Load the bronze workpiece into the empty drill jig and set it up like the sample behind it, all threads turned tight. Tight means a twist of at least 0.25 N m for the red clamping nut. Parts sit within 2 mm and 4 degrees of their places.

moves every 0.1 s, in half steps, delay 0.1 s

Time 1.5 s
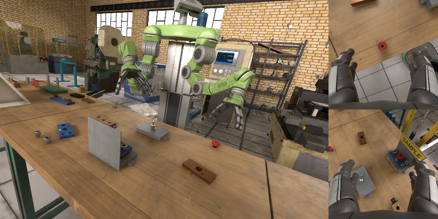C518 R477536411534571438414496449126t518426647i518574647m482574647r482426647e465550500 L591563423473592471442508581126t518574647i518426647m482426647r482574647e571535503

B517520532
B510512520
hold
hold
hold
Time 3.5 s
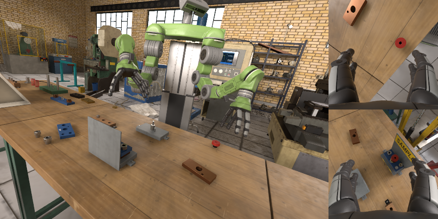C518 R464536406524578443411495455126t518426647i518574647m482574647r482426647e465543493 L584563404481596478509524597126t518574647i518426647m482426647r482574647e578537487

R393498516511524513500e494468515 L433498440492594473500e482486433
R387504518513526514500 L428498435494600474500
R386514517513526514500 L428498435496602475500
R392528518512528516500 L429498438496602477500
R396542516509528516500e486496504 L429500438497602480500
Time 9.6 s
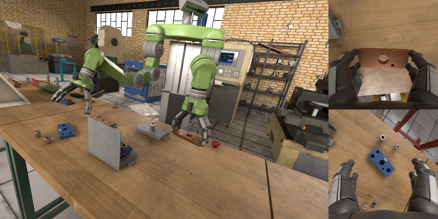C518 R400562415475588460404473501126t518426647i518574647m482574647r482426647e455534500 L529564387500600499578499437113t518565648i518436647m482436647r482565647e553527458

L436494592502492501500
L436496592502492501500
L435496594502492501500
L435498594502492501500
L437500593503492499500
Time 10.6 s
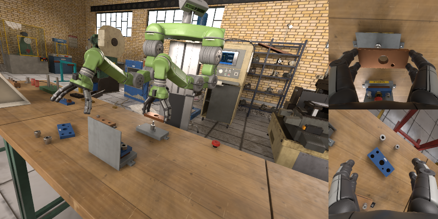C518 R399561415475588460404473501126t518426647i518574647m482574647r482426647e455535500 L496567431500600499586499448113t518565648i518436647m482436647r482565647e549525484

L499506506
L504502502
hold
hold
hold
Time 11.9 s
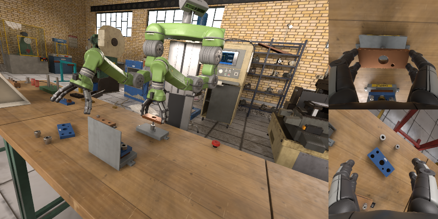C518 R400562415475588460404473501126t518426647i518574647m482574647r482426647e455535500 L494570434500600500585500448113t518565648i518436647m482436647r482565647e549527485

L502532505500498500500
L503524504
L503518504
L504514502
L502510501
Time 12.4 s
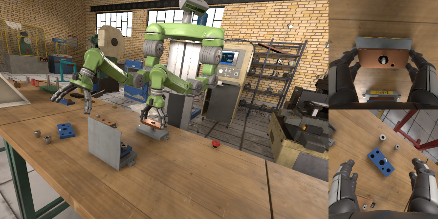C518 R400562415475588460404473501126t518426647i518574647m482574647r482426647e455535500 L494579434500600500586500449113t518565648i518436647m482436647r482565647e550531486

L502510501
L502510501t500472502r500453500
L503510504
L503510504
L502510501
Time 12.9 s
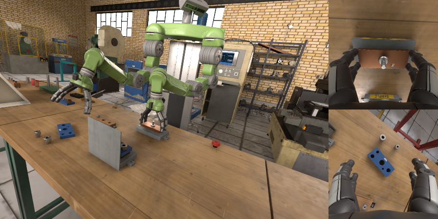C518 R400562415475588460404473501126t518426647i518574647m482574647r482426647e455535500 L494583434500600500586500449113t518565648i518436647m482436647r482565647e550534486

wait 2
L501498503t500480503i500534502m500534502r500464502
Lt500493501i500511502m500511502r500488502
Lt500501500i500499500m500499500r500501500
Lt500501500i500499500m500499500r500501500
L504496502t500501500i500498500m500498500r500501500
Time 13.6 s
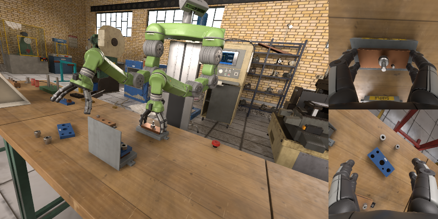C518 R400562415475588460404473501126t518426647i518574647m482574647r482426647e455535500 L494584434500600500586500449118t518568647i518434647m482434647r482568647e550535486

Lt500501500i500498500m500498500r500501500
Lt500505500i500494500m500494500r500505500
Lt500506500i500494500m500494500r500506500
L502498501
hold
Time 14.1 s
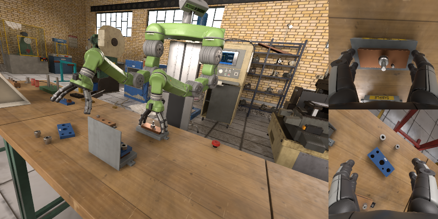C518 R400562415475588460404473501126t518426647i518574647m482574647r482426647e455535500 L494584434500600500586500449126t518574647i518427647m482427647r482574646e550534486

hold
hold
Li500499500
hold
L504500502
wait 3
R489498492504516489500 L504478500
R473500483508534477500 L509454496
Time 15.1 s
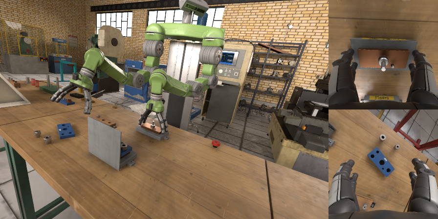C518 R399562415475589461403474502126t518426647i518574647m482574647r482426647e455535500 L495584435500600500586500449126t518575647i518425647m482426647r482574646e550534486

R472520480512556466500 L519432483
R477544483519574458500 L534418471497496501500
R486554488525582459500 L556424456491488500500
R494554494525580466500 L573442442486480501500
R501546498521562478500 L585464433482472504500
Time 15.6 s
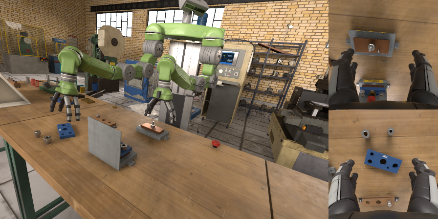C518 R393574411495600492424501564126t518426647i518574647m482574647r482426647e440519480 L506564424499600494590498456126t518575647i518425647m482426647r482574646e554526485

R503532499516542488500 L592480428481470506500
R504516502507522495500 L592492428478468506500
L592498428478466506500
L591500427477466508500
L591500427476468510500
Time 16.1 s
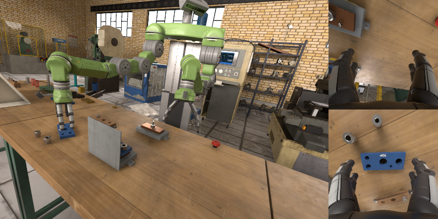C518 R393579411500600500438500579126t518426647i518574647m482574647r482426647e437515475 L528562405497597477598499483126t518575647i518425647m482426647r482574646e561530484

L592500425477470513500
L590500424477470513500
L587500429480472512500
L579498436483478511500
L558498452486484508500
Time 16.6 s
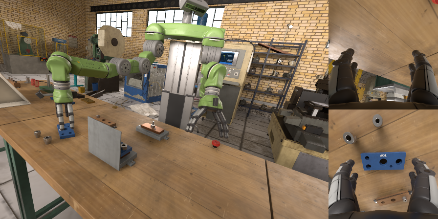C518 R393579411500600500438500578126t518426647i518574647m482574647r482426647e437515475 L552562385495591458599510509126t518575647i518425647m482426647r482574646e567536481

L540500469491490504500
L519498486
L506498497
hold
Le499526490
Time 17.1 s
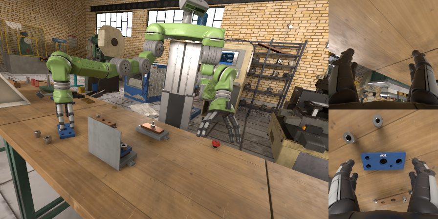C518 R393579411500600500438500578126t518426647i518574647m482574647r482426647e437515475 L560561378495588453598513515126t518575647i518425647m482426647r482574646e570537478

Le499524490
Le498514492
hold
hold
hold
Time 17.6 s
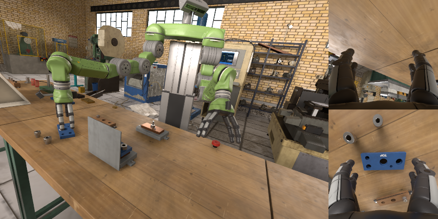C518 R393579411500600500438500578126t518426647i518574647m482574647r482426647e437516475 L559562378495588453598513515126t518575647i518425647m482426647r482574646e569540477

hold
Rt500498499i500502499m500502499r500498499
Rt500491495i500509495m500509495r500491495
Rt500482488i500519489m500519489r500481489
Rt500477484i500524485m500524485r500476485
Rt500481485i500521486m500521486r500479486
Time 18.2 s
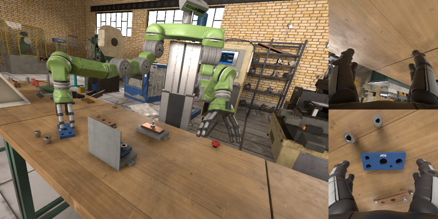C518 R393579411500600500438500578126t518409636i518590638m482590638r482410638e437516475 L559562378495588453598513515126t518575647i518425647m482426647r482574646e569540477

Rt500490491i500512491m500512491r500488491
hold
hold
hold
R501512503t500506505i500494504m500494504r500506504
R501526503t500511510i500488508m500488508r500512508
